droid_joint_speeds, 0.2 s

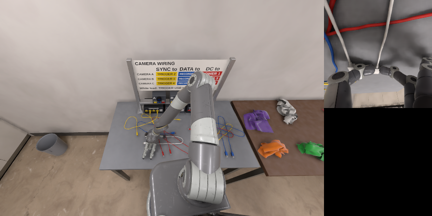R joints 18 71 30 120 -134 4 -49, 424 211 9, -4 44 -90, -99 8 8, 9, tips 0 -20 158, 30 119 162, 0 13 159, -30 122 159. Torso joints 925. Base. Camera 15 146 987, 61 -9 -79, -14 -99 0

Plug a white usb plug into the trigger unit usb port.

[-0.01, 0.00, 0.00, 0.00, 0.00, -0.01, 0.00, 1.00, 0.000, 0.028, -0.022, 0.000, -0.033, 0.027, 0.000, -0.033, -0.033, 0.000, -0.021, 0.013, 0.000, 0.000, 0.000, 0.00]
